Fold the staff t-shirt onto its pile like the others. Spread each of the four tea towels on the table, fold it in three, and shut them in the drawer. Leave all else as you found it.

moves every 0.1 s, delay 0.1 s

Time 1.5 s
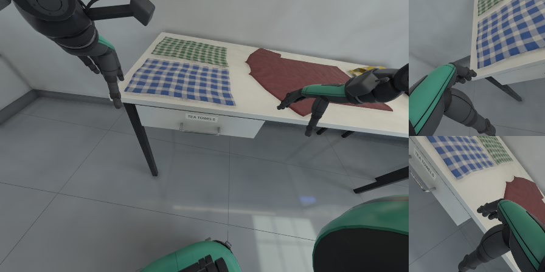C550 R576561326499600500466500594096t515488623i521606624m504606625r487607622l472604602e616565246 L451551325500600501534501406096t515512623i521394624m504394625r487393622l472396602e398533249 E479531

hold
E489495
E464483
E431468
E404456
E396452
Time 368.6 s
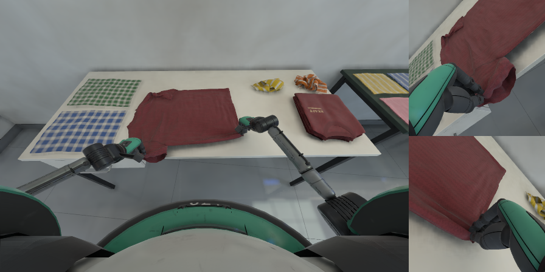C555 R548648356500600500478500598000t514542625i522552626m503549625r488547622l472549609e585592254 L428636317500600500492500400000t515456624i522445627m503451625r488453622l472451609e377560229 E500554

hold
L500500499
hold
L499500499
hold
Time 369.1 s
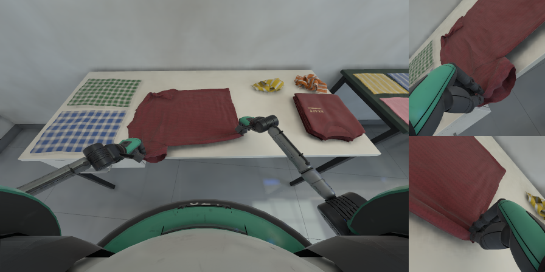C555 R548648356500600500478500598000t514542625i522552626m503549625r488547622l472549609e585592254 L428636317500600500492500400000t515456624i522445627m503451625r488453622l472451609e377559229 E500554

hold
hold
R503500498 L503499499500501500500
R506500496 L506499497
R511499492 L510498495500503500500
R515499489 L515498493500504500500
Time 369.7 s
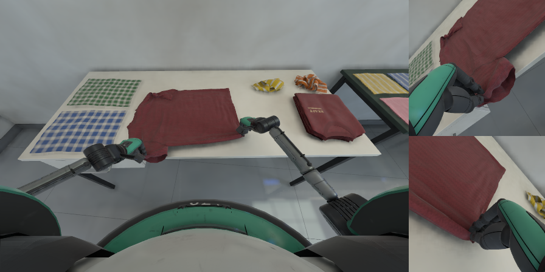C556 R550648354500600500478500598000t514542625i522552626m503549625r488547622l472549609e587592252 L430636316500600500490500400000t515456624i522444627m503450625r488453622l472451609e377560229 E500554

R520499485 L519497492500505500500
R523499484 L522497490500505500500
R523499483 L523496490500506500500
R523499483 L523497490500506500500
R523500483 L522496491500506500500
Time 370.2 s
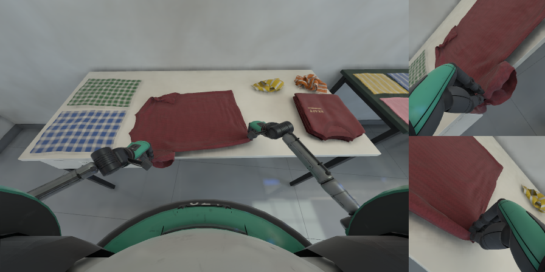C555 R561647347500600501478499598000t514542625i522552626m503549625r488547622l472549609e595589244 L441635312500600500481500402000t515456624i522445627m503450625r488453622l472451609e379563228 E500554

R523500483 L522497490500506500500
R524499483 L523497490500506500500
R524499483 L523497490500506499500
R521499484 L521496491500506499500
R518500486 L517497492500505500500
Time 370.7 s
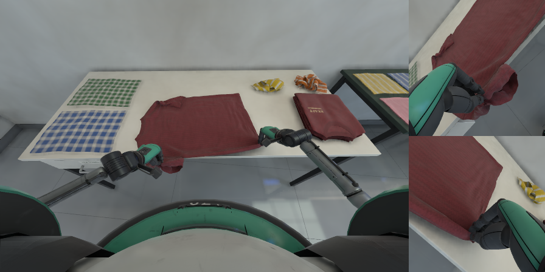C555 R573647338500600501478499598000t514542625i522552626m503549625r488547622l472549609e603583235 L452633307500600500471500404000t515456624i522445627m503450625r488453622l472451609e381568228 E500554

R513500491 L512498495500503500500
R508500495499500500500 L508499497500502500500
R504499498
R501500499
hold
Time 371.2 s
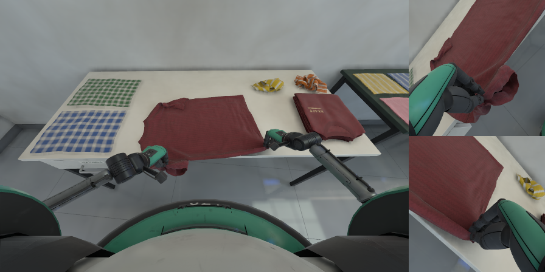C555 R577647335500600500478500598000t514542625i522552626m503549625r488547622l472549609e606580233 L456632305500600500468500405000t515456624i522445627m503450625r488453622l472451609e383570228 E500554

hold
hold
hold
hold
hold
R500500500
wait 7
R500497502 L501496500
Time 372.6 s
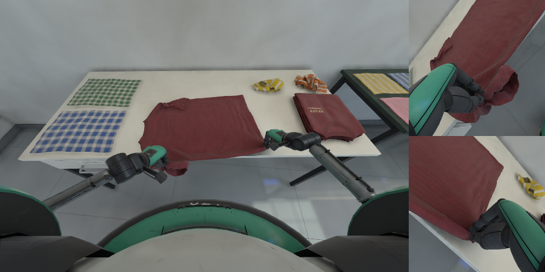C555 R577647335500600500478500598000t514542625i522552626m503549625r488547622l472549609e606580233 L456633305500600500468500405000t515456624i522445627m503450625r488453622l472451609e383570228 E500554

R500494504 L502491502500499500500
R500489508 L503482505500498500500
R499485511 L504475509500497500500
R499482514 L504472513500497500500
R499483516 L504472517500497500500
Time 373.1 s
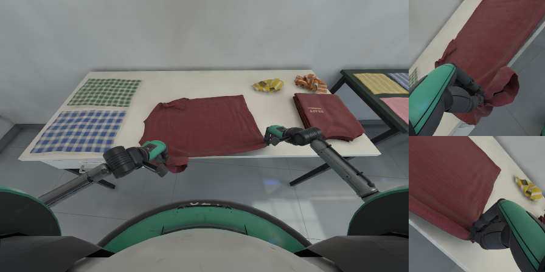C555 R577642339500600500478500598000t514542625i522552626m503549625r488547622l472549609e606580236 L457625308500600500471500404000t515456624i522445627m503450625r488453622l472451609e383571230 E500554

R499486516 L502475521500497500500
R499490515 L499479525500497500500
R498492514 L497483530500497500500
R498493513 L496485534500497500500
R498495512 L496489536500497500500
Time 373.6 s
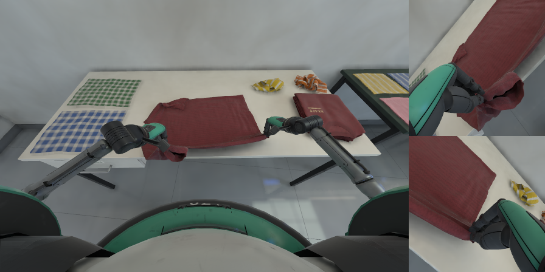C555 R576636347500600500478500598000t514542625i522552626m503549625r488547622l472549609e605581243 L457613322500600500476500403000t515456624i522445627m503450625r488453622l472451609e388576241 E500554

R499496513 L496493536500497500500
R499498513 L496497536500497500500
R499499514501500500500 L496499536500497500500
R498500514 L495500536501497500500
R498500514 L495501536501497500500
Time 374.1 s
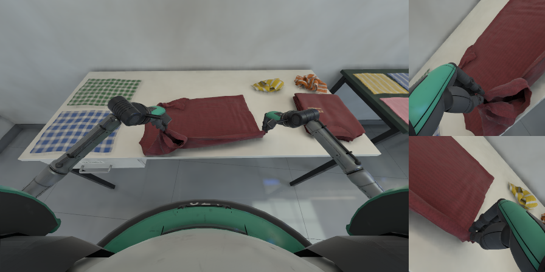C555 R575636354500600500478500598000t514542625i522552626m503549625r488547622l472549609e602582249 L455611341500600500481500402000t515456624i522445627m503450625r488453622l472451609e395580254 E500554

R499500514 L496502535501497500500
R499501514 L497503534500497500500
R499503513 L496506534500497500500
R499504513 L496509534501497500500
R499506513 L496514533501497500500
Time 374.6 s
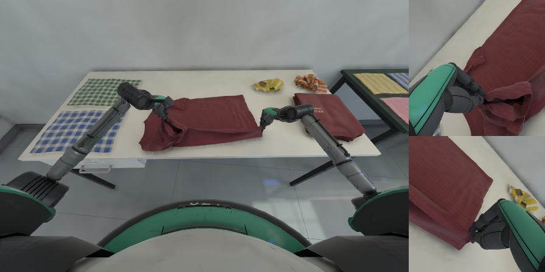C555 R574637360500600500478500597000t514542625i522552626m503549625r488547622l472549609e599582255 L453614357500600499486499401000t515456624i522445627m503450625r488453622l472451609e401581262 E500554

R498507513 L496517532501497500500
R499508512 L496520530501496500500
R499508512 L496521528501496500500
R499510510 L497523526501497500500
R499511510 L497525525501497501500
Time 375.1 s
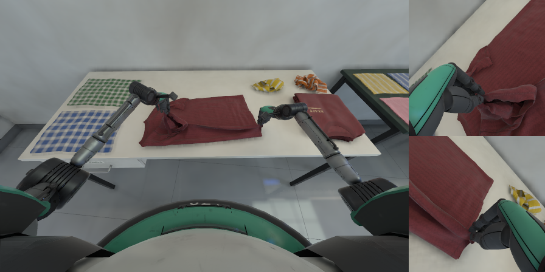C555 R573641367500600500478500597000t514542625i522552626m503549625r488547622l472549609e594583262 L451624374500600499492499400000t515456624i522445627m503450625r488453622l472451609e412581273 E500554

R499512509 L497528523501497501500
R500512508 L497530520501496500500
R499512506 L498531517501496500500
R500512505 L498532513501496500500
R500512503 L498530510501496500500
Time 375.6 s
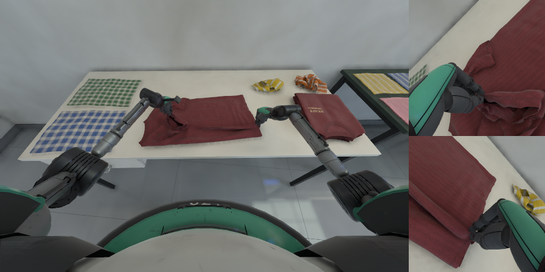C555 R573647371500600500478500597000t514542625i522552626m503549625r488547622l472549609e590584265 L450638383500600500497500400000t515456624i522445627m503450625r488453622l472451609e420581278 E500554

R500510502 L499527506500496500500
R500507501 L499520504
R500505500 L499513502
L499506500501499500500
hold
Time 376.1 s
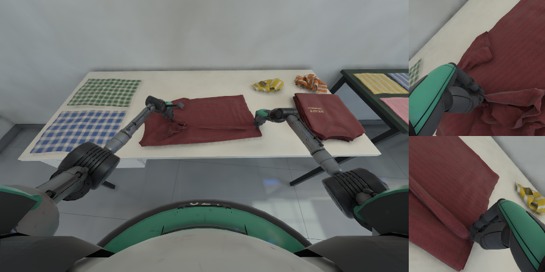C555 R573651372500600500478500597000t514542625i522552626m503549625r488547622l472549609e588584267 L449649386500600500501500400000t515456624i522445627m503450625r488453622l472451609e427580282 E500554

hold
hold
R499500507 L500500501t505468482
R499501515t504524488i498487494m501498497r499505501l499505501 L500500503t503482491i498514495m501498499r499491501l497492502
R498500520t502501497i499504499m501510500r500510500l499514501 L500498504t501512500i500490499m501481501r499477502l497476503
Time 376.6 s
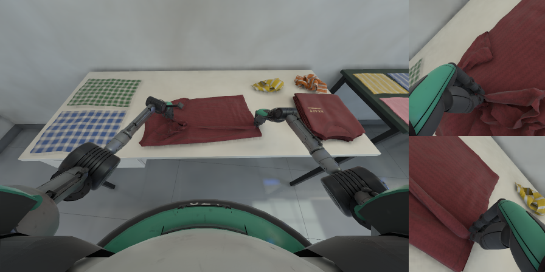C555 R573652374500600500478500597000t514542624i522552626m503550625r487548622l472550610e586583270 L449649387500600500502500400000t515455624i522444627m503450625r487451622l472449610e428580282 E500554

R498499520t501484500i499514500m501518501r499520501l500521500 L500496504t500533501i500472499m501468501r500469501l500468501
R498497520t502480500i500516499m501514500r500514500l501515499 L499491503t501538501i500474499r500472499l502475499
R498495520t501481501i500514499m500512500r501508499l501507499 L499488502t500527500i499481499r501484498l502489498
R498494518t500492500i500506499m500505500r501506499l501504499 L498486502t500510499i500493498m500493499r501492498l502494498
R498494515t500499501i500501500 L499487502500501500500i500497499l501495498
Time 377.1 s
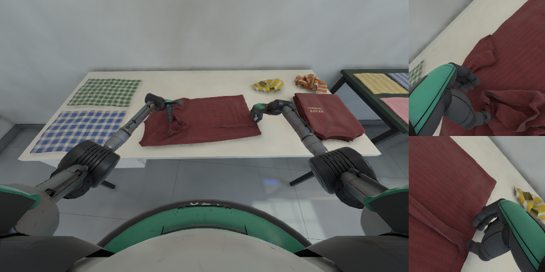C555 R571650384500600500477500597032t515523624i521570625m504569625r488566621l472569609e579578281 L449644388500600500502500400059t515491624i521417626m504418625r487416622l471417610e427579283 E500554

R498495512 L499489501500503500500t500499500m500498500l501496499
R499494510t500501500r500501500 L499491500500505500500e492496501
R498494508 L498492499500507500500
R498494507 L498492499500507500500
R498494507 L498492499500507500500
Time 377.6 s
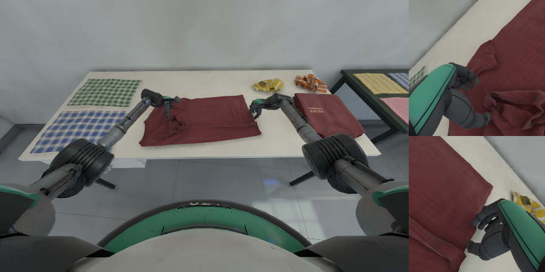C555 R570648389500600500477500597030t515524624i521569625m504570625r488570621l472572609e575574287 L448640388500600500493500400060t515491624i521415625m504416625r488415621l472413609e423578283 E500554

R499493507500501500500 L497492499500507500500
R499493507 L497492499500507500500
R499493506 L497493498500507500500
R498492507 L496493498500507500500
R499493506 L496493497500507500500
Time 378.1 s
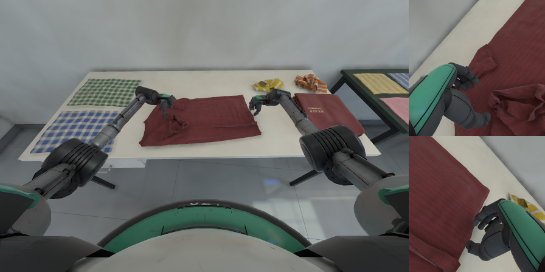C555 R570645392500600500478500598030t515524624i521569625m504570625r488570621l472572609e574571289 L447637387500600500482500402060t515491624i521415625m504416625r488415621l472413609e421577283 E500554

R498492506 L497493497500507500500
R499492504 L496494496499507500500
R499491504 L495494496499507499500
R499492504 L495493497500507499500
R498492504 L495494496500507500500
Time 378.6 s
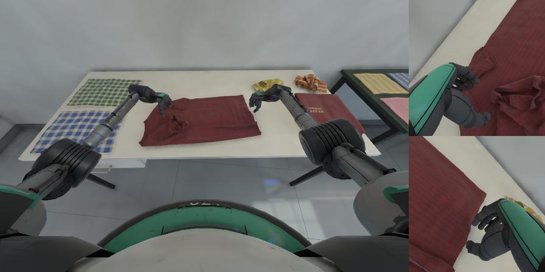C555 R569641395500600500478500598030t515524624i521569625m504570625r488570621l472572609e572568292 L445633386500600500470500405060t515491624i521415625m504416625r488415621l472413609e417576282 E500554

R498491503 L495495495500507500500
R499490503 L495496494500507500500
R500490503 L495496494500507500500
R499490503 L495496494500507500500
R499490502 L494497494500507500500
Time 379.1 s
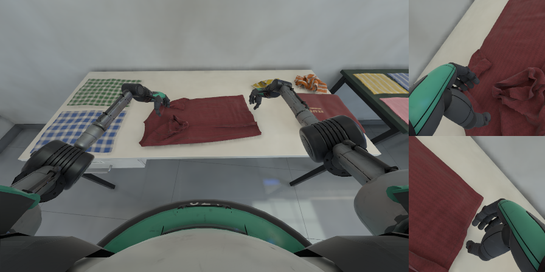C555 R568636397500600500478500598030t515524624i521569625m504570625r488570621l472572609e572566293 L442631383500600500457500410060t515491624i521415625m504416625r488415621l472413609e413575280 E500554

R499490501 L493498493500507500500
R499490500 L493498492500507500500
R498489500 L494498492500507499500
R499490500 L494498493500506500500
R500493500 L496499495500504500500
